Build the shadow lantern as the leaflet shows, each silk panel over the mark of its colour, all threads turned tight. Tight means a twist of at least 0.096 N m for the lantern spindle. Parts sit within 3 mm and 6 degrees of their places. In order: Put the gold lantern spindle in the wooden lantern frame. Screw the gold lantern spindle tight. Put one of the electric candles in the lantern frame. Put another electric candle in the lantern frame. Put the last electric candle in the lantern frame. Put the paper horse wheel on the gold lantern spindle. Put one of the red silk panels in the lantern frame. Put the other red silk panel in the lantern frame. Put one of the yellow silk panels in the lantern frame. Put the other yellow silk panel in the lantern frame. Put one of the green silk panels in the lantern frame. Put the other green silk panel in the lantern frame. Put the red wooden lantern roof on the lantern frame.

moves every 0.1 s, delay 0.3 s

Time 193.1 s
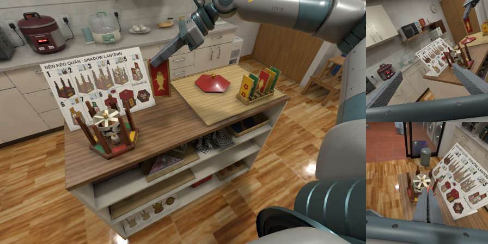C544 R469561376422562490487500599003e599527354 L347572268523507597592531476128e379630171 E472545

R437499458500483500500
R440501461500483500500
R446504464500484501500
R459507472500487501500
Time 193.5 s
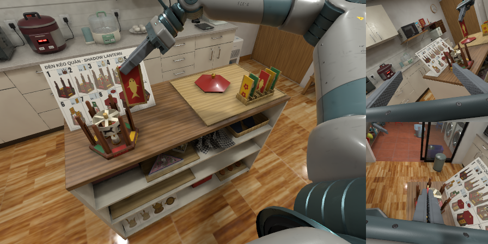C544 R448561363425562475468500595003e579525361 L347572268523507597592531476128e379630171 E472545

R472509480500490501500
R486507489
hold
hold
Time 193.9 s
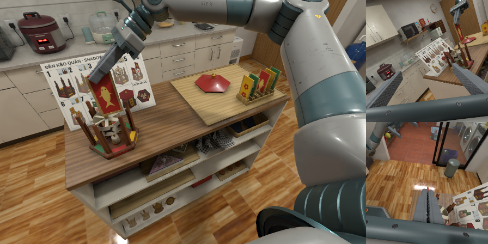C544 R432563353431562463453500588003e562527365 L347572268523507597592531476128e379630171 E472545

hold
hold
hold
hold
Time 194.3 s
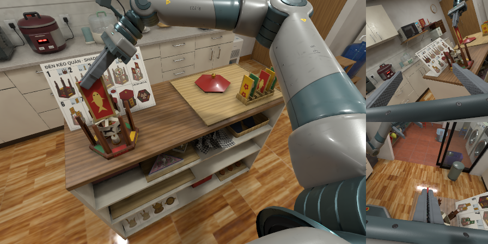C544 R429564351432561460450500586003e560528366 L347572268523507597592531476128e379630171 E472545

hold
R503499500
hold
R503499500
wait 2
R502504499500499500500
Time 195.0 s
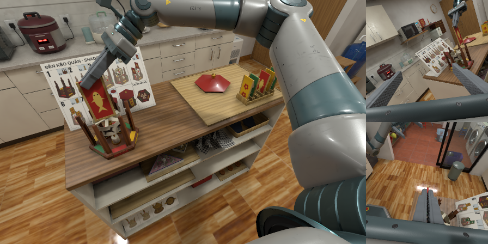C544 R430564351432561460450500586003e560528366 L347572268524507597592531476128e379630171 E472545

R502509499e498503501
R502513499
R502515499
R502519499
R502523499
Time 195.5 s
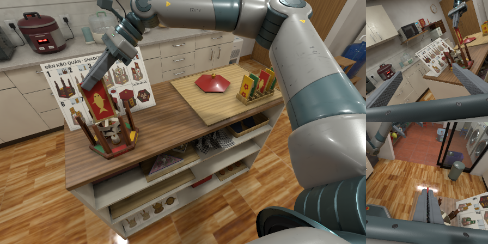C544 R430567351432561460449500586003e560529366 L347572268523507597592531476128e379630171 E472545

R502528500
R502530500
R502532500
R502536500
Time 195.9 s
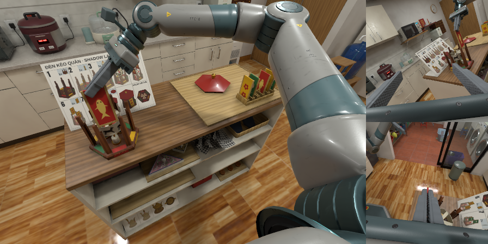C544 R430573351432561460449500586003e560533367 L347572268523507597592531476128e379630171 E472545

R502541500
R502548500e497524503
R502550500
R502548500
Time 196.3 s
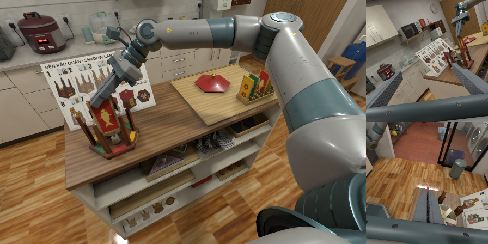C544 R430584351432561460449500586003e560539368 L347572268524507597592531476128e379630171 E472545

R502540500
R502531500
R501523500
R501516500
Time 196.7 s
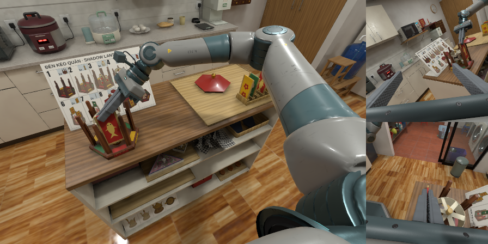C544 R430599351432561459449501586003e560547368 L347572268523507597592531476128e379630171 E472545

R501511500
hold
hold
hold
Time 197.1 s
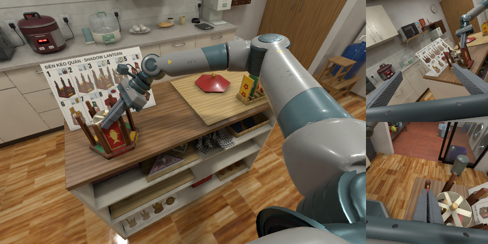C544 R430606351432561460449500586003e559550369 L347572268523507597592531476128e379630171 E472545

R501500500500501500517
hold
R501500500
hold
R502494499
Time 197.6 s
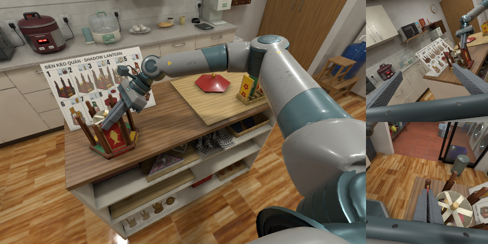C544 R430606351432561460449500586020e559551369 L347572268523507597592531476128e379630171 E472545

R502487499
R503475501
R506462503500502500500
R518458510500506500500e521473496
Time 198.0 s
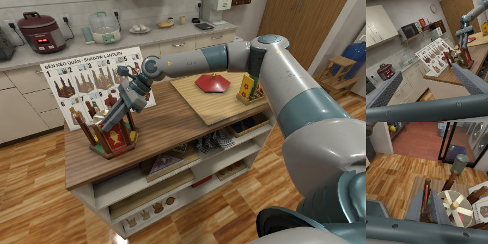C544 R430606351432561460450500586020e559550368 L347572268523507597592531476128e379630171 E472545

R536465519500512500500e542473492
R553476528500516500510e560477487
R564487534500518501500e569487483
R568494537500518501500e571493479
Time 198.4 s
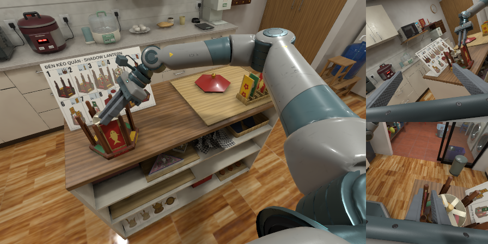C544 R432596353431562462453500588020e565542367 L347572268524507597592531476128e379630171 E472545

R569498537500518500500
R569500537500518500500
R569500537500517500500
R570501537500517500500
